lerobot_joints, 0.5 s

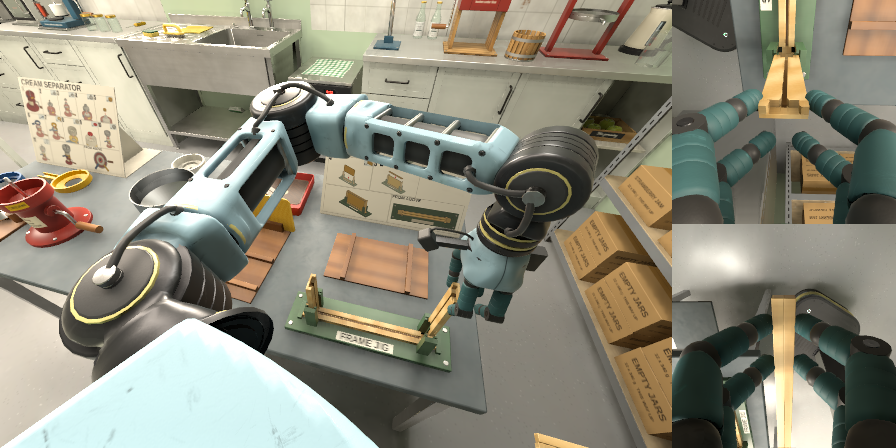R joints 93 72 -81 126 98 -99 -156, 381 -262 204, 0 0 -100, -86 -51 0, 12, tips 19 -14 131, 19 14 131, -19 14 131, -19 -14 131. L joints 98 32 -85 115 -80 93 114, 378 46 217, 1 -5 -100, 86 51 -2, 29, tips 19 23 131, 19 -23 131, -19 -14 129, -19 15 129. Torso joints 636. Base. Head 45 47. Camera 110 55 576, 48 48 -73, 71 -71 0
{"right_j1.pos": 92.8, "right_j2.pos": 71.9, "right_j3.pos": -80.9, "right_j4.pos": 125.6, "right_j5.pos": 97.7, "right_j6.pos": -99.2, "right_j7.pos": -156.3, "right_grip.pos": 11, "right_thumb_x.pos": 18.5, "right_thumb_y.pos": -13.9, "right_thumb_z.pos": 130.8, "right_index_x.pos": 18.6, "right_index_y.pos": 14.2, "right_index_z.pos": 130.7, "right_middle_x.pos": -18.6, "right_middle_y.pos": 14.2, "right_middle_z.pos": 130.8, "right_ring_x.pos": -18.6, "right_ring_y.pos": -14.2, "right_ring_z.pos": 130.8, "left_j1.pos": 98.2, "left_j2.pos": 31.6, "left_j3.pos": -84.6, "left_j4.pos": 114.8, "left_j5.pos": -79.8, "left_j6.pos": 92.8, "left_j7.pos": 114.4, "left_grip.pos": 26, "left_thumb_x.pos": 18.6, "left_thumb_y.pos": 22.7, "left_thumb_z.pos": 130.7, "left_index_x.pos": 18.6, "left_index_y.pos": -22.9, "left_index_z.pos": 131.4, "left_middle_x.pos": -18.6, "left_middle_y.pos": -14.3, "left_middle_z.pos": 129.1, "left_ring_x.pos": -18.6, "left_ring_y.pos": 14.6, "left_ring_z.pos": 128.8, "t1.pos": 636.0, "forward.pos": 0.0, "left.pos": 0.0, "turn_left.pos": 0.0, "pan.pos": 44.9, "tilt.pos": 46.9}

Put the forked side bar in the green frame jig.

{"right_j1.pos": 92.8, "right_j2.pos": 71.9, "right_j3.pos": -80.9, "right_j4.pos": 125.6, "right_j5.pos": 97.7, "right_j6.pos": -99.2, "right_j7.pos": -156.3, "right_grip.pos": 0, "right_thumb_x.pos": 18.6, "right_thumb_y.pos": -10.2, "right_thumb_z.pos": 129.8, "right_index_x.pos": 17.6, "right_index_y.pos": 8.6, "right_index_z.pos": 129.2, "right_middle_x.pos": -19.6, "right_middle_y.pos": 8.1, "right_middle_z.pos": 128.8, "right_ring_x.pos": -19.6, "right_ring_y.pos": -9.0, "right_ring_z.pos": 129.2, "left_j1.pos": 94.2, "left_j2.pos": 32.2, "left_j3.pos": -88.4, "left_j4.pos": 116.4, "left_j5.pos": -85.3, "left_j6.pos": 88.9, "left_j7.pos": 114.7, "left_grip.pos": 13, "left_thumb_x.pos": 18.5, "left_thumb_y.pos": 17.0, "left_thumb_z.pos": 129.2, "left_index_x.pos": 18.6, "left_index_y.pos": -12.9, "left_index_z.pos": 128.9, "left_middle_x.pos": -18.6, "left_middle_y.pos": -13.9, "left_middle_z.pos": 129.0, "left_ring_x.pos": -18.6, "left_ring_y.pos": 14.1, "left_ring_z.pos": 129.2, "t1.pos": 636.0, "forward.pos": -0.1, "left.pos": 0.0, "turn_left.pos": 0.0, "pan.pos": 44.9, "tilt.pos": 46.9}
